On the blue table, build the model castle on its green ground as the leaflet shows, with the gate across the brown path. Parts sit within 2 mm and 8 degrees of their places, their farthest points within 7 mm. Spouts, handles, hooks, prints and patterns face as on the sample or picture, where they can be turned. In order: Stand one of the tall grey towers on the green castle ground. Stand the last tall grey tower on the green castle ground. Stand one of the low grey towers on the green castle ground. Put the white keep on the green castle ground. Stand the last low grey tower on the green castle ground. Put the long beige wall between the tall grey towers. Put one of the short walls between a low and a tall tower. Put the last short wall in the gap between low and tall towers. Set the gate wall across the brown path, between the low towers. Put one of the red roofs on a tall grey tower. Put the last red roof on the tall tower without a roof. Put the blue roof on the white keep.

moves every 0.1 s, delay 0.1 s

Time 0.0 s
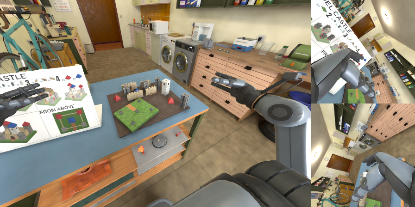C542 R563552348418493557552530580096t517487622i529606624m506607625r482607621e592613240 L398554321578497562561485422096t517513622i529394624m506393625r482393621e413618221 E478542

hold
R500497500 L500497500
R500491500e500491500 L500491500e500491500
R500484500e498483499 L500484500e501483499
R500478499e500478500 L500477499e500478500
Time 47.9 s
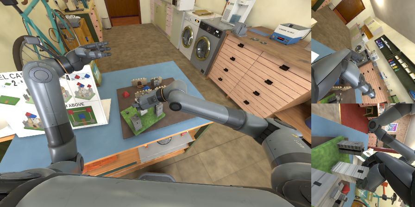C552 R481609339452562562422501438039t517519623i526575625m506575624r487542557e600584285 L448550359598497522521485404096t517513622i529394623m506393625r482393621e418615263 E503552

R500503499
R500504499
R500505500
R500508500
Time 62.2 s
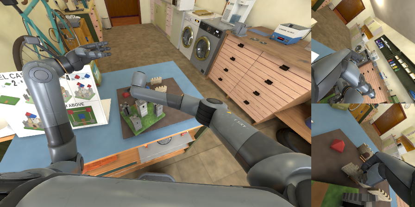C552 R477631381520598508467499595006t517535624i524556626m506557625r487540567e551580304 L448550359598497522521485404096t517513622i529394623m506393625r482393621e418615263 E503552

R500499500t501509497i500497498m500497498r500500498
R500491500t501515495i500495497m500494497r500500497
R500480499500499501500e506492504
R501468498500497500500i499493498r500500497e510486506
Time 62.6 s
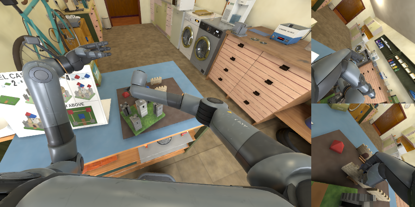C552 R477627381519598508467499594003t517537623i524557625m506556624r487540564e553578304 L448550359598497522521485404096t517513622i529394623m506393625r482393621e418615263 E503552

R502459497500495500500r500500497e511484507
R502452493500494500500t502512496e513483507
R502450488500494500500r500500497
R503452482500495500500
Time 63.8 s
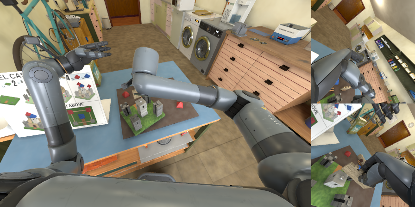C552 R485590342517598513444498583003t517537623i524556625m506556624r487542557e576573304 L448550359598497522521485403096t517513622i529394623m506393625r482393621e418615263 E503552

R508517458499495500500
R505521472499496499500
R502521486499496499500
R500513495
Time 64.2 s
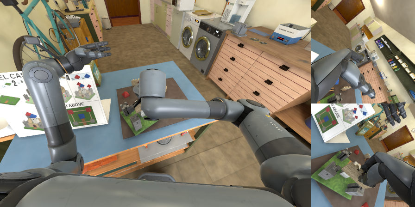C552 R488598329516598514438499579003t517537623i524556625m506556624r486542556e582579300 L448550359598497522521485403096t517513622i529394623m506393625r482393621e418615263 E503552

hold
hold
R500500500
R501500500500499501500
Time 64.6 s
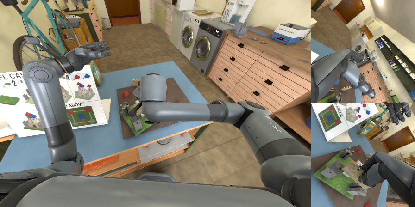C552 R488599329516598514438499579003t517537623i524556625m506556624r486542556e582579299 L448550359598497522521485404096t517513622i529394623m506393625r482393621e418615263 E503552

R501503500502498502500
R501506499504497503500
R501506499
R501504499501499501500
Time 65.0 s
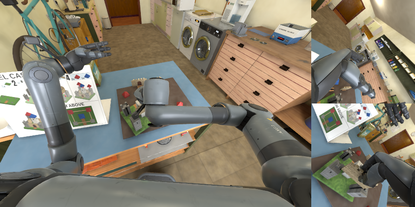C552 R488601329513598518436495576003t517537623i524556625m506556624r486542556e585581297 L448550359598497522521485404096t517513622i529394623m506393625r482393621e418615263 E503552

R500503499
R500503500
R500504500
R500505500
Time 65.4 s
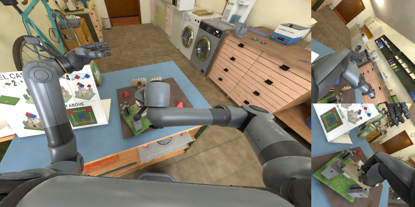C552 R488602328512598518435494576003t517537623i524556625m506556624r486542556e586581297 L448550359598497522521485404096t517513622i529394623m506393625r482393621e418615263 E503552

hold
hold
hold
R500509500t501509497i500494497m500496498r500501500
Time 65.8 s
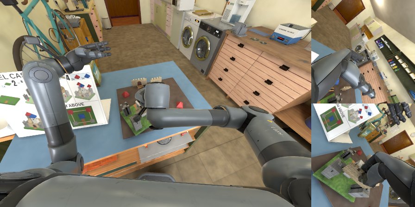C552 R488603329512598518435494576003t517537623i524556625m506556624r486542556e586582296 L448550359598497522521485404096t517513622i529394623m506393625r482393621e418615263 E503552

R500517500501499501500t501507498i500495498m500497499
R501516499506498505500t501505498i500496498m500498499
R502511498512497509500t501505499r500500501e521510482
R503508497514497512500t501504499i500497499r500499502e524511477
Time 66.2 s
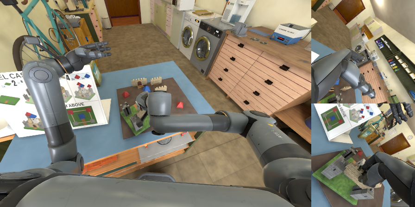C552 R488609328505596527434483573004t517536623i524557625m506557624r486543557e591585291 L448550359598497522521485404096t517513622i529394623m506393625r482393621e418615263 E503552

R502508498514496512500m500499499
R502508498514496512500t501503499r500499502
R502509498515496512500r500499502
R502511498515496512500t500503500r500499502
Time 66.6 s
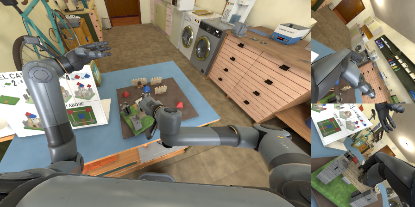C552 R488612328486587547436456563006t517535623i524557625m506558624r487542559e600592279 L448550359598497522521485403096t517513622i529394623m506393625r482393621e418615263 E503552

R502513499513496511500
R501517499508497507500r500500501
R501521500m500498499r500500501
R500523501t501503499m500497499e498507491
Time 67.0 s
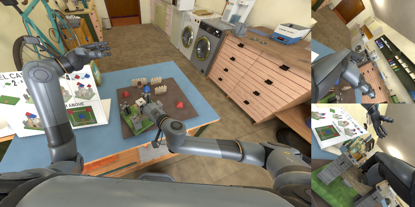C552 R488618328475579556439442554007t517535624i525559625m506559625r487541561e603598268 L448550359598497522521485403096t517513622i529394623m506393625r482393621e418615263 E503552

R500521502r500500501
R500516501
R500511501
R500506501
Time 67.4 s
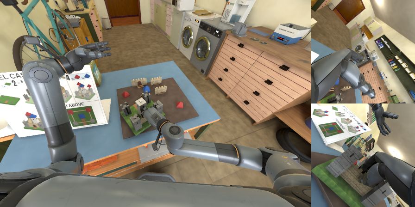C552 R488626328475579556439442554007t517535623i525559625m506558625r487541561e602600266 L448550359598497522521485403096t517513622i529394623m506393625r482393621e418615263 E503552

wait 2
R500502500t501502500i500496499m500498499
R501502499t500501500i500499500m500499500
Rt500499500i500501500m500501500
Rt500498500m500501500
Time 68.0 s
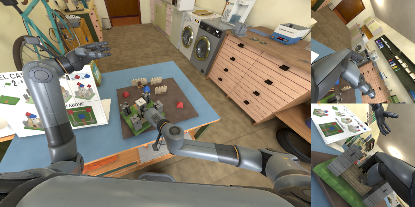C552 R489626327475579556439442554008t517536623i525561626m506559626r487541561e603600265 L448550359598497522521485404096t517513622i529394623m506393625r482393621e418615263 E503552

Rt500497500i500501499m500502499
Rt500497500i500501499m500502499
Rt500495500i500505499m500505499r500500501
R500498500i500504499m500504500r500499503
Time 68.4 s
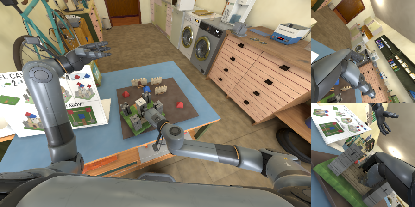C552 R489626327475579556439442554013t517533623i525563625m506562625r487541561e603600265 L448550359598497522521485404096t517513622i529394623m506393625r482393621e418615263 E503552

R500487500i500502500m500502500r500499504
R500472501500501500500t500497500i500501500m500502500
R501459505497503498500t500497500i500501500m500502500r500500502e501483524
R503452511494506496500e497477534
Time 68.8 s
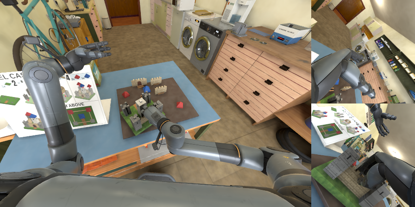C552 R489618328475579556440443555021t517528623i525566625m506565625r487540565e603596270 L448550359598497522521485403096t517513622i529394623m506393625r482393621e418615263 E503552

R506459524492507495500r500500501e494475535
R511471537491508495500e494473533
R515484547491508495500
R516494552491508495500
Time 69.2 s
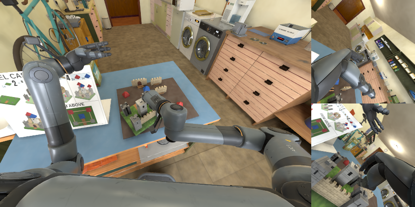C552 R493603340487587548442454568024t517527623i525567625m506567625r487540566e601585284 L448550359597497522521485404096t517513622i529394623m506393625r482393621e418615263 E503552

R516499553490509495500
R517501552491509495500
R516504552491508495500e486482520
R516507552491508495500e483483520
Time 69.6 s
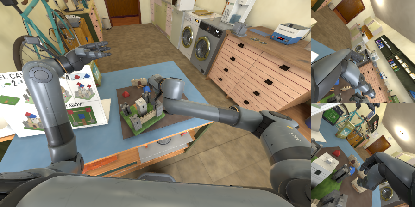C552 R500603363500594535449470580024t517527623i525567625m506567625r487540566e595577293 L448550359597497522521485404096t517513622i529394623m506393625r482393621e418615263 E503552

R516511551491509495500e479487519
R515518549491509495500e476491518
R513526542492508495500
R510532533492508495500
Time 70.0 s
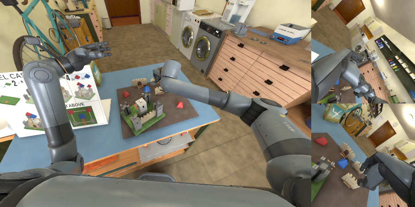C552 R507609385511597521458486590024t517527623i525567625m506567625r487540566e585573301 L448550359597497522521485404096t517513622i529394623m506393625r482393621e418615263 E503552

R506532520492508495500
R502527509494506496500
R500516502497504497500
hold
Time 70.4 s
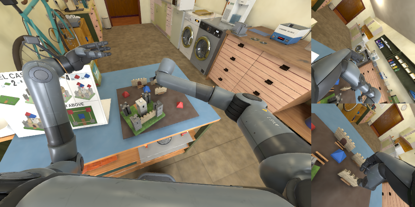C552 R510621392519598508467499594024t517527623i525567625m506567625r487540566e576574304 L448550359598497522521485404096t517513622i529394623m506393625r482393621e418615263 E503552

R500501499500500500500
hold
R501501500
R500507500
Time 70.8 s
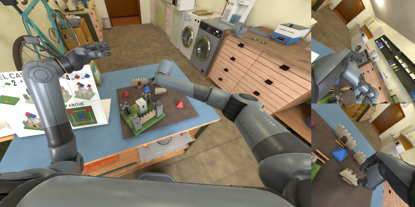C552 R509622392520598508467499595024t517527623i525567625m506567625r487540566e575574304 L448550359598497522521485404096t517513622i529394623m506393625r482393621e418615263 E503552

R500515500t500502500i500498500m500497500
R500518500i500499500m500498500
R501516500t501506499i500497499m500497499r500500499
R500513499t500503500i500497500m500496500r500500501
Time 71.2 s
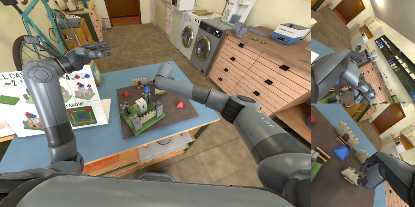C552 R510628392520598508467499595021t517528623i525566625m506565625r487540566e574577303 L448550359598497522521485404096t517513622i529394623m506393625r482393621e418615263 E503552

R500508499t500503500i500496500m500495500
R500504500r500500501
Rt500503501i500496500m500495500
Ri500496500m500495500
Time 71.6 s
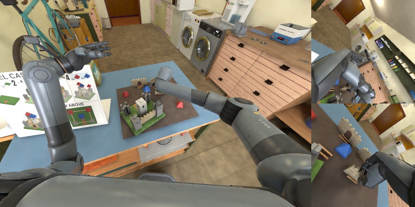C552 R510631392520598508467499595013t517531623i525562624m506560625r487540567e574578303 L448550359598497522521485404096t517513622i529394623m506393625r482393621e418615263 E503552

Rt500504500i500496500m500495500
Rt500505500i500496500m500495500
Rt500501500i500496500m500499500
Ri500496500
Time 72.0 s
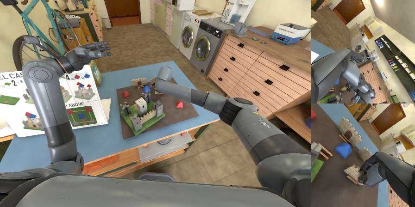C552 R510631392519598508467499594006t517534624i524558625m506556625r487540567e574578303 L448550359598497522521485404096t517513622i529394623m506393625r482393621e418615263 E503552

Ri500495500
R500499500t500506498i500499499m500496498
R500493500500499500500t501512497i500498499m500494498r500500498
R500484500500497500500t501517495i500496498m500493497r500500497e506490502
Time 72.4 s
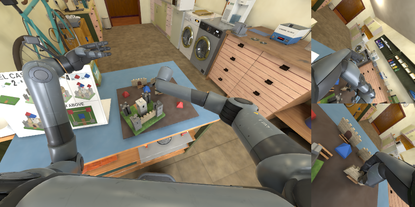C552 R509631392519598508467499594005t517534624i524555625m506555625r487540567e574578303 L448550359598497522521485404096t517513622i529394623m506393625r482393621e418615263 E503552

R500476499500491500500i500494498m500493497e511485502
R500472498500485500500m500492496r500500497
R499469496500482500500i499493497r500500497
R497466494500482500500r500500497
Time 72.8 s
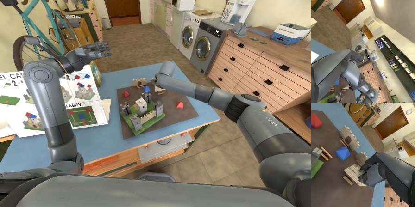C552 R509621392518598511452499588003t517536624i524557625m506555625r487540563e580571303 L448550359598497522521485403096t517513622i529394623m506393625r482393621e418615263 E503552

R495465492499482500500r500500497
R493465490499482500500
R490467486500482500500r500500497
R487470483500482500500
